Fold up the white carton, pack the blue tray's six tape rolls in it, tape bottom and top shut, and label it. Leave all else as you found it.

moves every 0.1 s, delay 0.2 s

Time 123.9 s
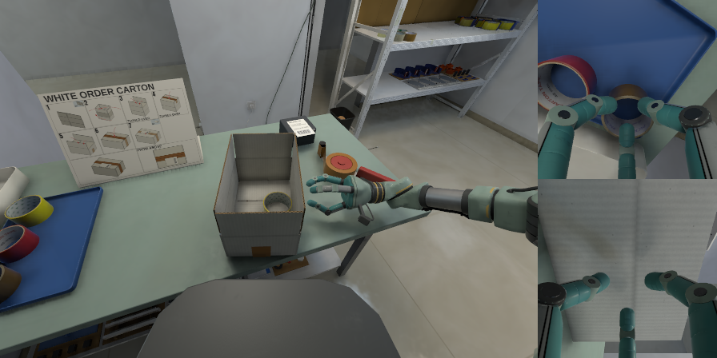C546 R531609345400500501501413550044t500470647i526515646m474515647e620569294 L348609299500600500597500474028t500522647i519490647m481488647e355555229 E500546

L501501499
L502512499
L502522499501500500500t500499499i499500499m501502499
L502528500t500495498i493503497m507505497
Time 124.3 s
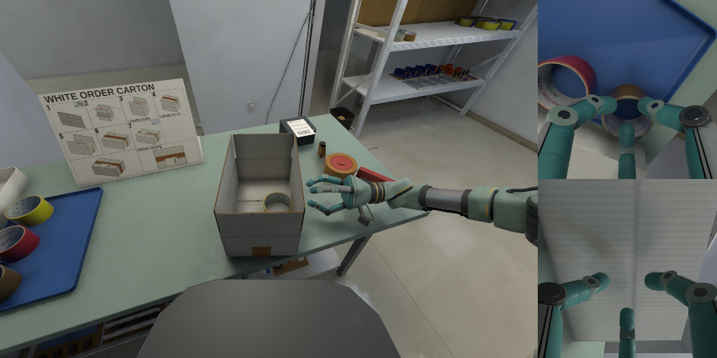C546 R531609345400500501501413550044t500470647i526515646m474515647e620569294 L348610299500600500597500474028t500522647i519490647m481488647e355556229 E500546

L501527500t500499500i499500500m501501500
L501524499t500494498i492504497m508504497
L501519499t500498501i499500501m501501501
L501511499t500497501i498501501m502501501
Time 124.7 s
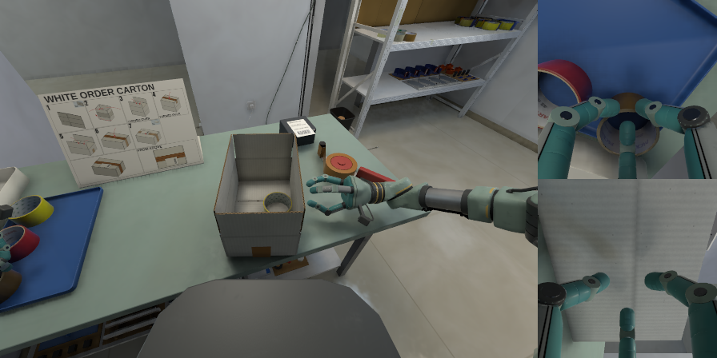C546 R531609345400500501501413550044t500470647i526515646m474515647e620570294 L348619300500600500597500474020t500518646i515491645m485491645e355557229 E500546

L501505499t500498501i500500502m501500502
Lt500496501i498501501m503501501
Lt500496500i497502500m504502500
Lt500496500i496502500m504502500
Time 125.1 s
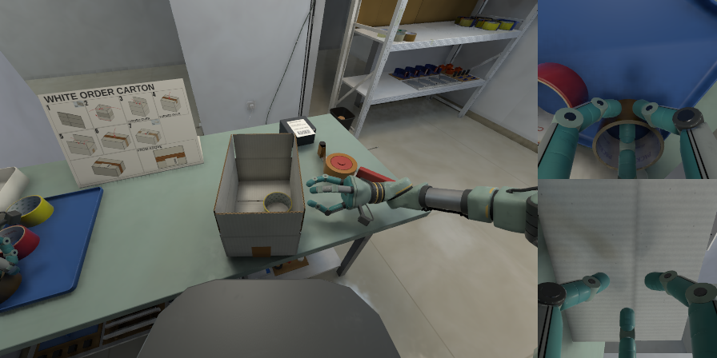C546 R531609345400500501501413550044t500470647i526515646m474515647e620569294 L348623300500600500597500474015t500515646i514492646m487492647e355557229 E500546

Lt500498499i498501499m502502499
Lt500490495i488507493m513508492
Lt500487493i485509490m516510489
Lt500489494i488507492m514509490
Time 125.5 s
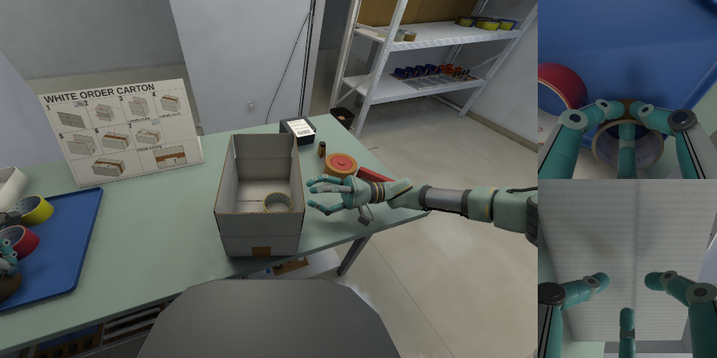C546 R531609345400500501501413550044t500470647i526515646m474515647e620569294 L348623300500600500597500474006t500511646i509495645m491494646e355557229 E500546

L501494499t500490494i487505492m517510488
L501482499t500489493i486505491m519511487
L504466500
L512448503i485505491m520511486
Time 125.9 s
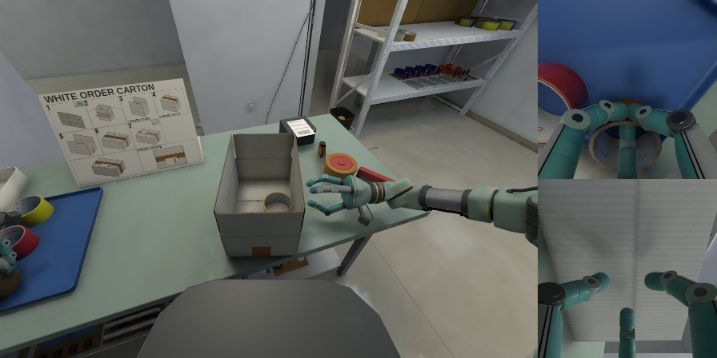C546 R531609345400500501501413550044t500470647i526515646m474515647e620569294 L348622299500600500597500474001t500508644i507497644m491495645e355557229 E500546

L523436507t500488493i484505490m520512485
L539435514i483505490m521513485
L551440519t500485491i480507487m524514481
L560447522t500483489i477508484m527516478
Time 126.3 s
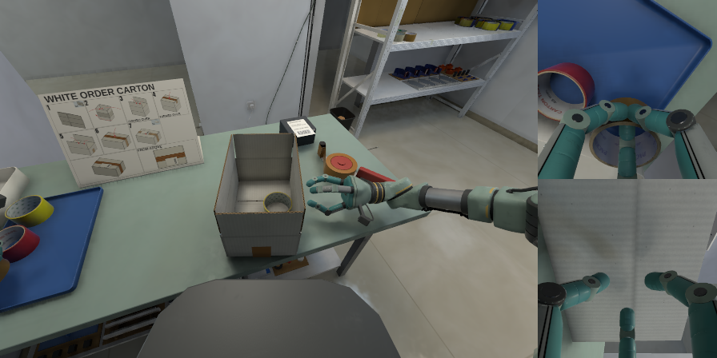C546 R531609345400500501501413550044t500470647i526515646m474515647e620570295 L352607301500600501597500474001t500507644i507497644m491495645e355555230 E500546

L565451523t500482489i477512481m528516477
L567454523t500483489
L569457524500501499500i477511482e508469549
L571461524t500484490i478511483m527516478
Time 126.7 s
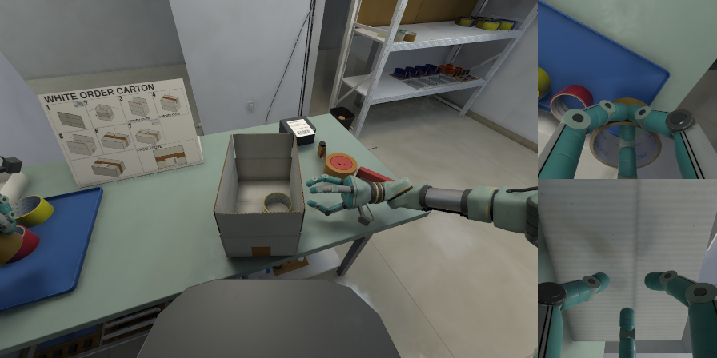C546 R531609345400500501501413550044t500470647i526515646m474515647e620569294 L370590308500600501597500474000t500507644i507498643m491495645e354549239 E500546

L573464525
L574468526
L575470527
L575473527i479510484m526515479
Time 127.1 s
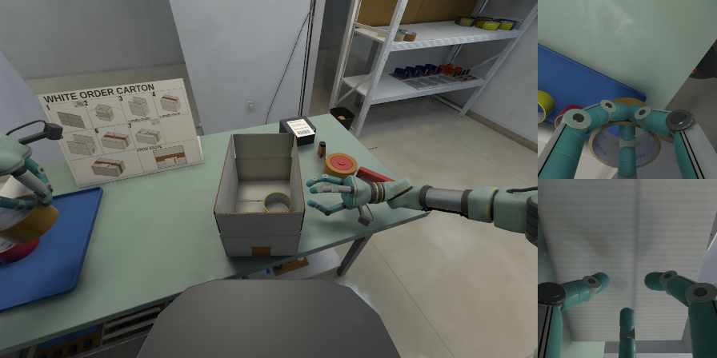C546 R531609345400500501501413550044t500470647i526515646m474515647e620569294 L393578316500600501596500473000t500507644i507499643m492495645e357539255 E500546

L576475527
L577480527500501500500
L578485527
L578491527t499485491
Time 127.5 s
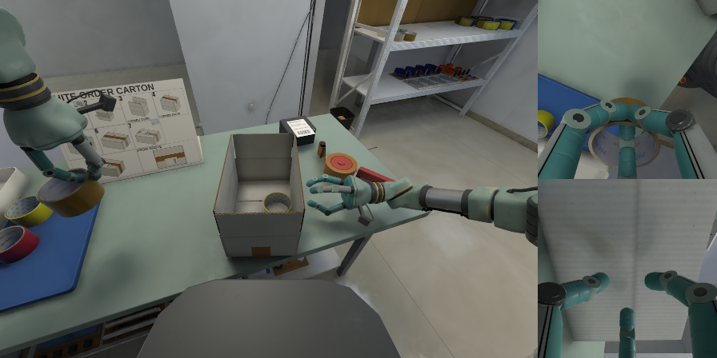C546 R531609345400500501501413550044t500470647i526515646m474515647e620569294 L417569325500600500596500473000t500507644i507499643m492495645e366529275 E500546

L579495528
L579498528
L579499528
L579499528t499485491m527514479
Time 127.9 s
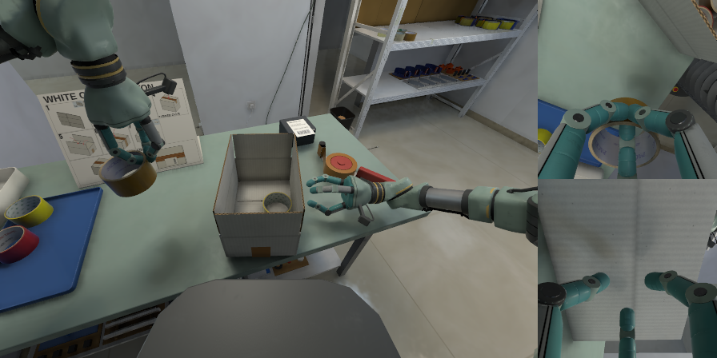C546 R531609345400500501501413550044t500470647i526515646m474515647e620569294 L445567336500600500596500473000t500507644i507499643m492495645e387523299 E500546

L579500528t499485491
L578500528t499485491i479509485
L578500528t499485491m526514479
L578501528
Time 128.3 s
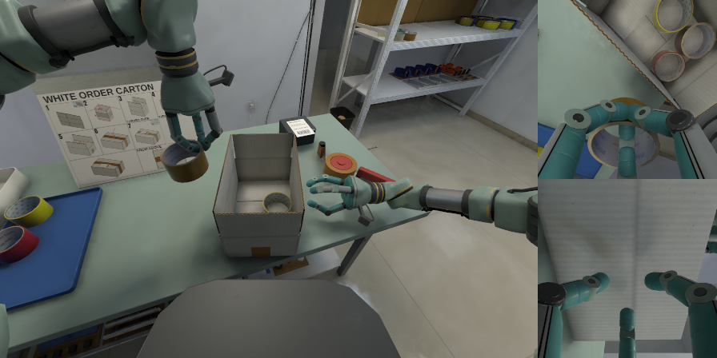C546 R531609345400500501501413550044t500470647i526515646m474515647e620569294 L471567345500600500596500473000t500507644i507499643m492494645e409521313 E500546

L571501525
L549500517
hold
Lt499486491i480509485
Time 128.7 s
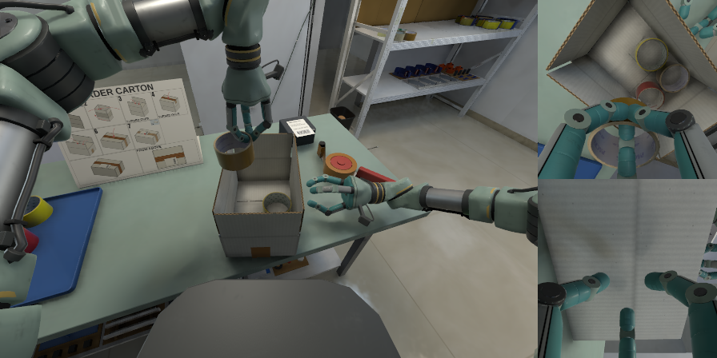C546 R531609345400499501501413550044t500470647i526515646m474515647e619569294 L492567353500600500596500473000t500507644i507499643m492494645e428520318 E500546

hold
hold
L499499499
Lt499485491i479509484m527514478
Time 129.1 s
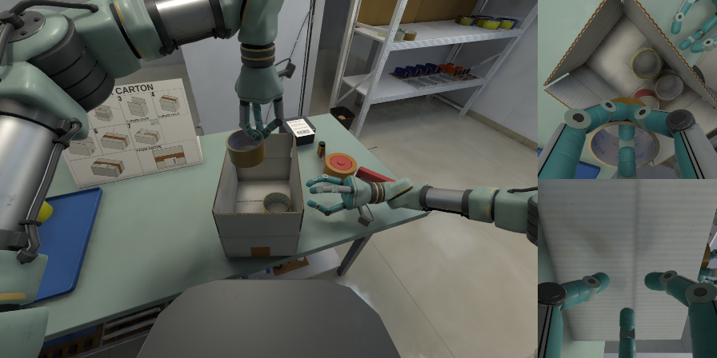C546 R531609345400500501501413550044t500470647i526515646m474515647e620569294 L496567354500600500596500473000t500507644i507499643m492494645e435520319 E500546

hold
L498499499
hold
Lt499486491
